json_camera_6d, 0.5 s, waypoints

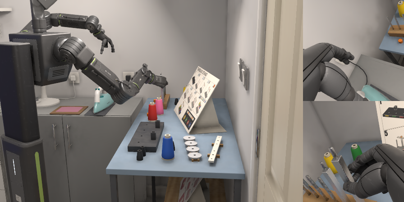R 62 -105 2111, 9 30 95, 100 0 -10, 7, tips 13 29 105, 21 47 106, 5 49 105, -8 34 50, -18 33 45. L -273 -305 2145, 3 97 25, -62 22 -76, 81, tips 13 11 103, 20 -89 104, 5 -90 105, -8 -34 55, -18 -32 50. Base. Camera 1449, -3 -97 -25
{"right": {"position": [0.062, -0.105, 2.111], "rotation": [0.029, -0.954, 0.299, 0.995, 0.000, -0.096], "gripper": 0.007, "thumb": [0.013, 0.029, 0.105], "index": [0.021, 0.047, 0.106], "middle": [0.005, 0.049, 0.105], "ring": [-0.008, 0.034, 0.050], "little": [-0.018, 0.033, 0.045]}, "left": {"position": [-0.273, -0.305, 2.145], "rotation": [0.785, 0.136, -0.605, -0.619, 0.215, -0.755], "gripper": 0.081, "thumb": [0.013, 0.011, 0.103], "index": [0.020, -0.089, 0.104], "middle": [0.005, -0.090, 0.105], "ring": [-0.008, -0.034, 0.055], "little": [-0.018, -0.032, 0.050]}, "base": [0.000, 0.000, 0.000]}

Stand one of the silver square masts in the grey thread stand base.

{"right": {"position": [0.058, -0.151, 2.000], "rotation": [0.034, -0.954, 0.299, 0.995, 0.003, -0.104], "gripper": 0.000, "thumb": [0.015, 0.050, 0.096], "index": [0.018, 0.036, 0.101], "middle": [0.004, 0.040, 0.100], "ring": [-0.008, 0.035, 0.047], "little": [-0.018, 0.034, 0.044]}, "left": {"position": [-0.273, -0.304, 2.145], "rotation": [0.785, 0.136, -0.604, -0.619, 0.215, -0.755], "gripper": 0.081, "thumb": [0.013, 0.010, 0.103], "index": [0.020, -0.089, 0.104], "middle": [0.005, -0.090, 0.105], "ring": [-0.009, -0.034, 0.055], "little": [-0.018, -0.032, 0.050]}, "base": [0.000, 0.000, 0.000]}
